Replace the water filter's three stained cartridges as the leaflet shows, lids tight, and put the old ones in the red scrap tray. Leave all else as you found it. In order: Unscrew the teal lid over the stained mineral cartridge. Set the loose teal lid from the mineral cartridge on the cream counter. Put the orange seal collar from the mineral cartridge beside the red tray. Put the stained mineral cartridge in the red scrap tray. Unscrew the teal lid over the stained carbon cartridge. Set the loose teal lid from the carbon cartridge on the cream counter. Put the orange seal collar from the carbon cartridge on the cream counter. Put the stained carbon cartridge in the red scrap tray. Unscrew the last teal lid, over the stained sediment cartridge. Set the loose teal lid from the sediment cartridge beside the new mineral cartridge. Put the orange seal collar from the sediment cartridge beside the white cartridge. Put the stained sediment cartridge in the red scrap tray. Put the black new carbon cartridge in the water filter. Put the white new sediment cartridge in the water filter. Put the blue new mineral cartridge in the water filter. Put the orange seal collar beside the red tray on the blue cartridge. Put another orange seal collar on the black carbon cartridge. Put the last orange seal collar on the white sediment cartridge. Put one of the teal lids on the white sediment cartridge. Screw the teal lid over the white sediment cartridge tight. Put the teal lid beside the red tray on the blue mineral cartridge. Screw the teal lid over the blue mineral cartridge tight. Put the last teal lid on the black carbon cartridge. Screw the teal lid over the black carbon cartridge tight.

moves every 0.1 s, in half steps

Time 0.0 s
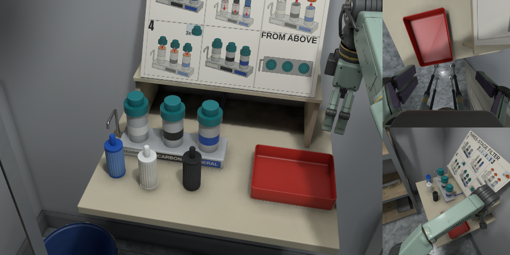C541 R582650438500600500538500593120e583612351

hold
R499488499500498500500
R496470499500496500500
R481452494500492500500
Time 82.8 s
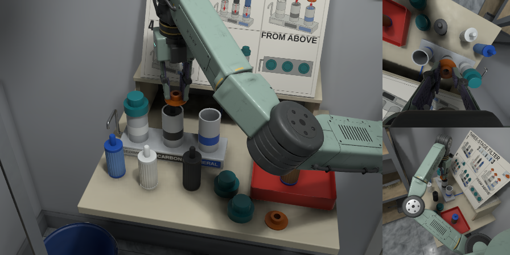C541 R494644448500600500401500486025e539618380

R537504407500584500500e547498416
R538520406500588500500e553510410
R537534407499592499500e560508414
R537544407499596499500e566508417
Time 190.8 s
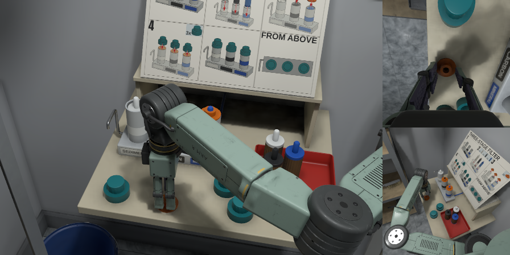C541 R489688412500600500511500599041e555635351

R500516500
R500510500
R500506500
hold
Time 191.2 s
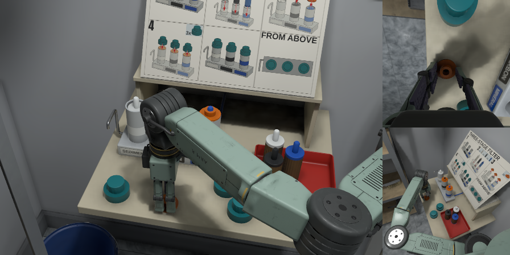C541 R489690412500600500511500599041e555636350

hold
R500498500500500500481
hold
hold
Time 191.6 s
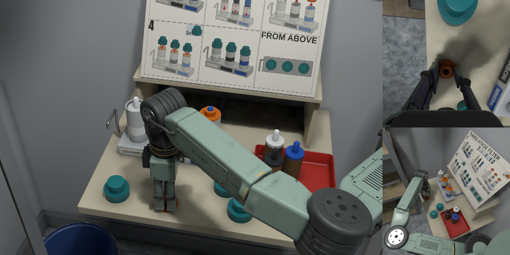C541 R489690412500600500511500599029e555636350

hold
hold
hold
hold
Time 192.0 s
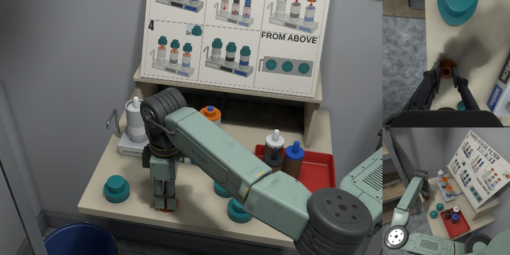C541 R489690412500600500511500599025e555636350

hold
R500494500
R500484500
R499474501
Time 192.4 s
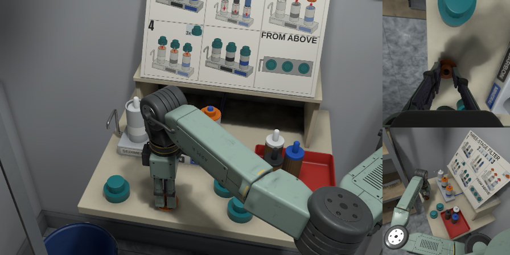C541 R489688412500600500511500599025e555635350

R498466506
R493458517
R486448533
R478440552
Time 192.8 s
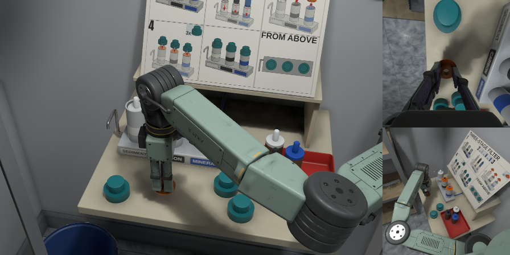C541 R487678417500600500511500599025e552631354

R473432564
R470426573
R468426576
R468428578
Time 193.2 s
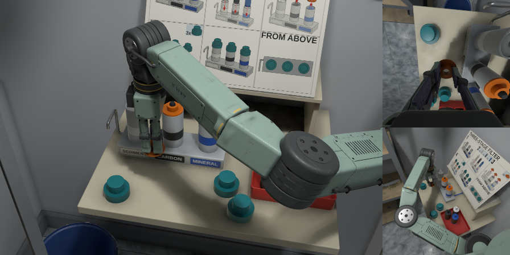C541 R480663432501600500511500599025e544623368

R468430578
R465432581
R465438581
R465450581
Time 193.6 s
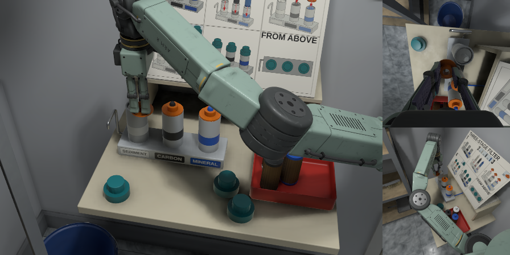C541 R473648449501600500511500599025e536617389

R468464576
R476492554
R488518529
R495522509
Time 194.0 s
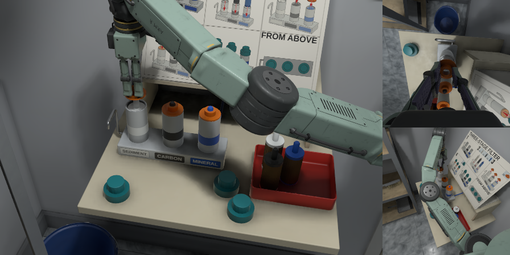C541 R469647459501600500511500599025e533616403

hold
hold
R500500500
hold
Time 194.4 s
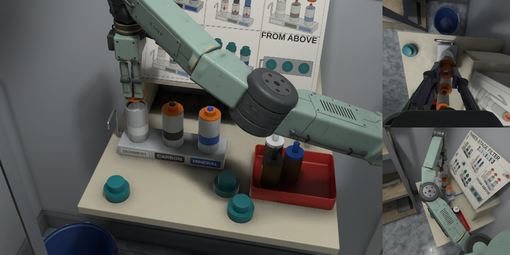C541 R469648459500600500511500599025e533616402

hold
R500502500
R500504500
R500508500
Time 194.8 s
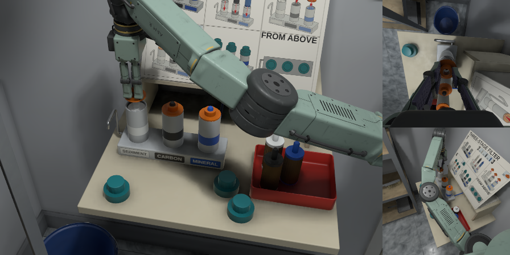C541 R469649459500600500511500599025e533617402

R500510500
R500510500
R500510500
R500512500
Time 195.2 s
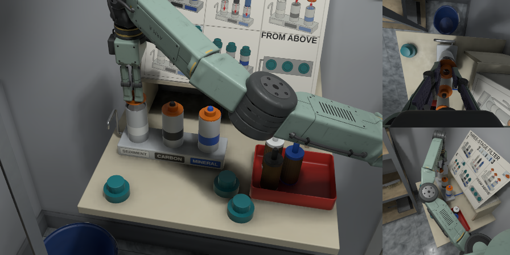C541 R469651459500600500511500599025e533618402

R500512500
R500512500
R500510500
R500510500
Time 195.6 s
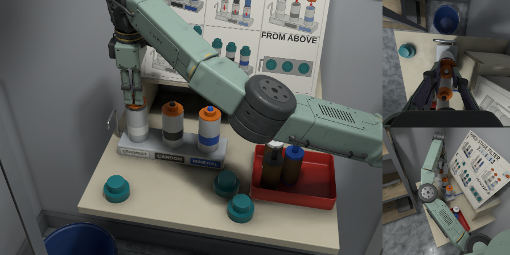C541 R469654459500600500511500599025e532619401

R500512500
R500512500
R500510500
R500508500
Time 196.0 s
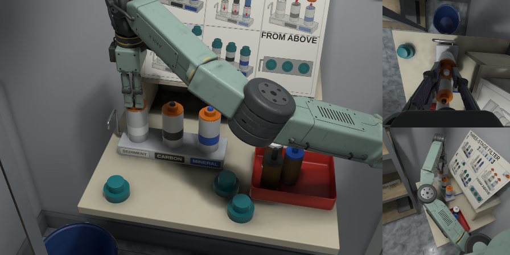C541 R469656459500600500511500599025e532620400

hold
hold
R500502500500500500516
hold
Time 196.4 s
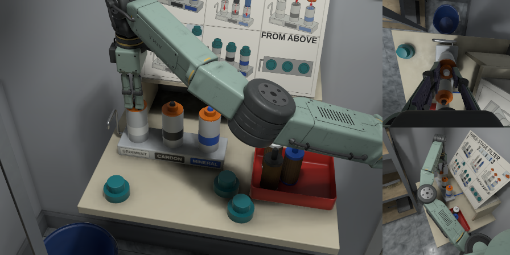C541 R469656459500600500511500599029e532620400

hold
hold
hold
hold
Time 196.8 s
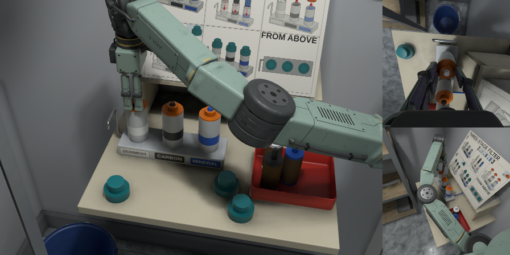C541 R469656459500600500511500599041e532620399

R500486500500500500514
R500474500500496500500
R498462496500476500500
R498462490500454500500
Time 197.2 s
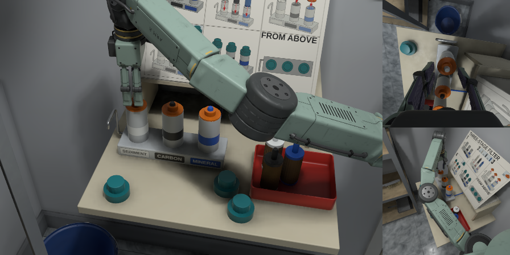C541 R469650459500600500500500600055e533618401

R494478476500436500500
R490498459500424500500
R485520444500416500500
R485534439500410500500
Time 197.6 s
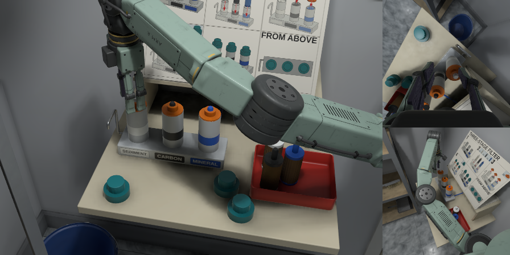C541 R467651449500600500445500584055e534616397

R486544437500404500500
R486546437500402500500
R486548437500398500500e512506457
R486550440500398500500e512504462
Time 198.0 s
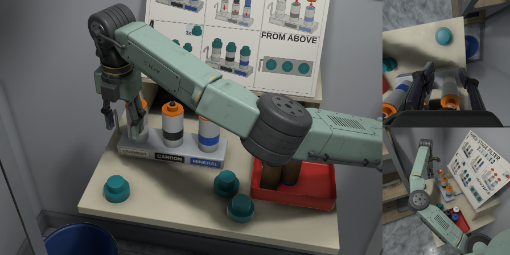C541 R464661436500600500403500526055e536618387

R485550441500402500500e511506467
R487550443500408500500
R488548444500412500500
R488546447500418500500
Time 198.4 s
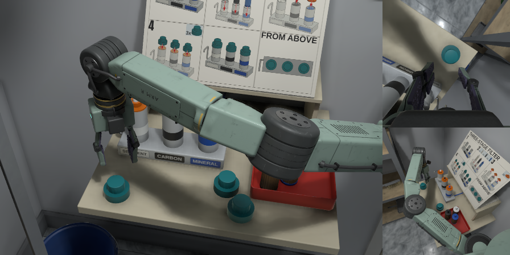C541 R461672424500600500409500460055e539620380

R490536459500432500500
R493526472500444500500
R496514486500466500500
hold
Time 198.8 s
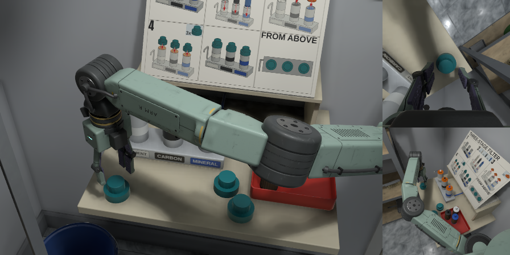C541 R459677419500600500427500432055e539621377

hold
hold
hold
R500510500
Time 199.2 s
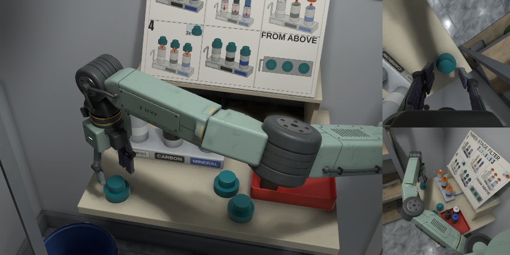C541 R459677419500600500427500432055e539621377

R500520500
R500530500
R500530500
R500526500
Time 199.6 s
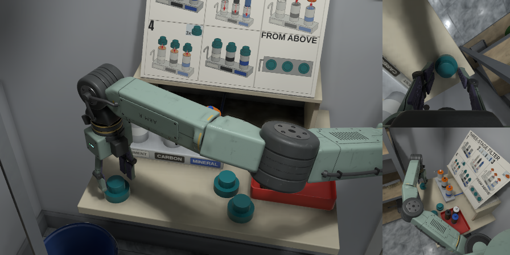C541 R459682419500600500427500432055e539623376

R500522500
R500516500
R500510500
R500506500
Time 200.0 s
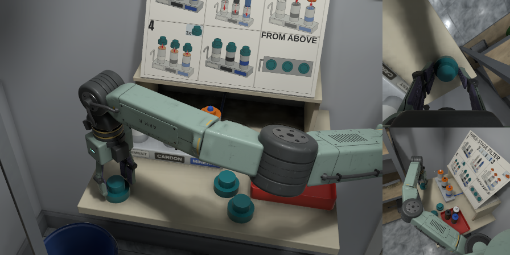C541 R460686419500600500427500432055e539625376

hold
hold
R500498500500500500480
hold
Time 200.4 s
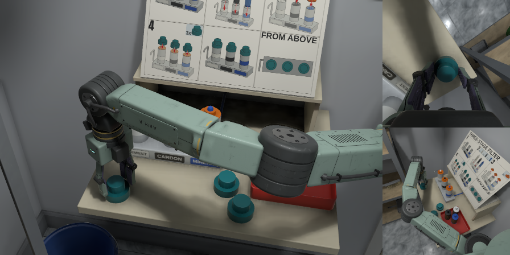C541 R460686419500600500427500432052e539625375

hold
hold
hold
hold
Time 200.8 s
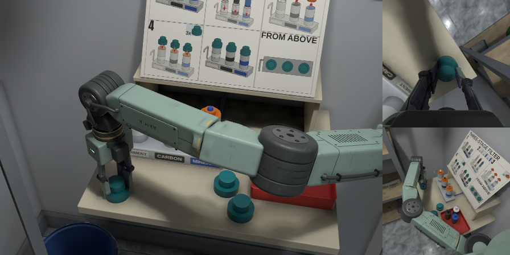C541 R460686419500600500427500432038e539625375

hold
hold
R500492500
R500484500500496500500
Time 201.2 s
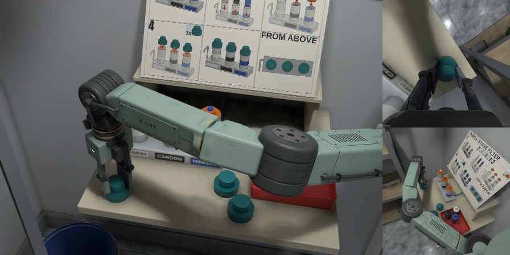C541 R459685419500600500427500432038e539625376

R500472500500480500500
R500464500500462500500
R502450507500444500500
R505434518500426500500e501470520
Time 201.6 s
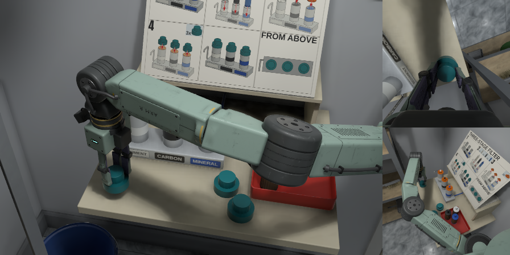C541 R460676420500600500452500412038e540621377

R508418536500412500500e499470528
R512412553499404499500e498462544
R515412567499398499500e496468550
R517416574500396500500e493470553
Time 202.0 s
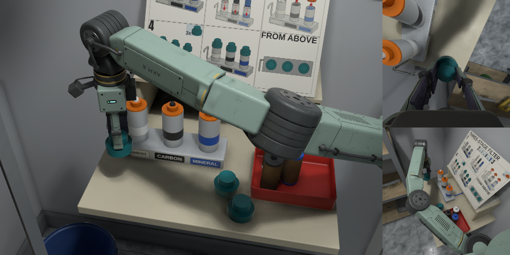C541 R463658432500600500521500402038e539614385

R519424578500392500500e498466560
R519428581500392500500e494474564
R519436587500396500500e493482568
R519450587500400500500
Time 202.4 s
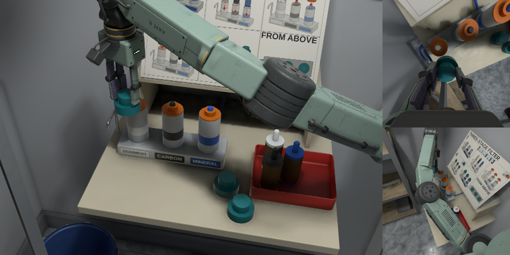C541 R466643449500600500583500445038e538608398

R519480575500406500500
R513512554500414500500e494502524
R505538528500424500500e489518498
R502550510501438499500e490520484
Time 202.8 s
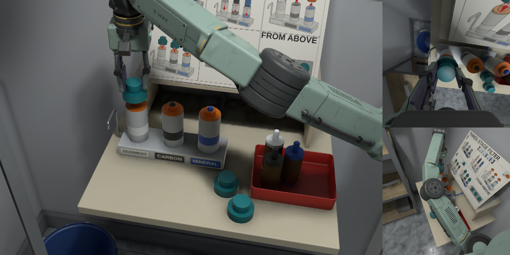C541 R469646459500600499600500501038e537608405

R500536500501462499500e496512483
Re500504494
hold
hold
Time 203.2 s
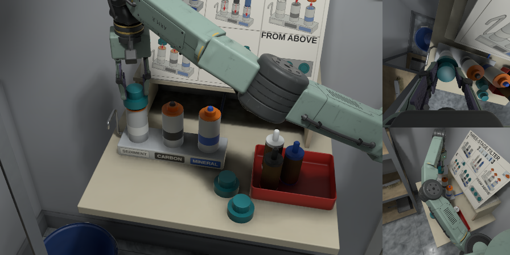C541 R469649459500600500599500512038e536609403

hold
R500502500
R499504501
R499508501
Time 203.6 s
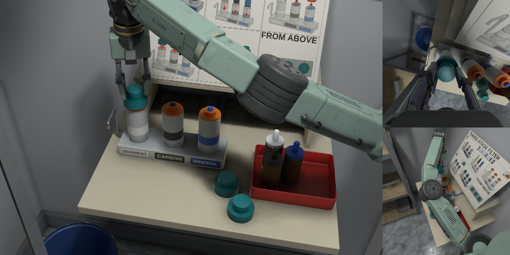C541 R469650459500600500599500511038e536609403

R500510500
R500510500
R500508500
R500508500
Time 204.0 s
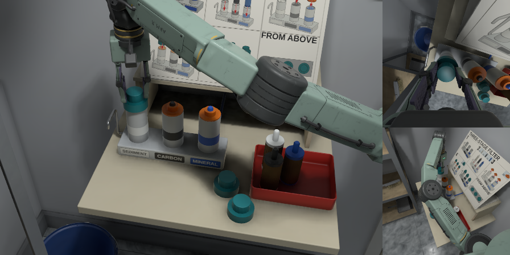C541 R469652459500600500599500511038e536610403

R500510500
R500508500
hold
hold
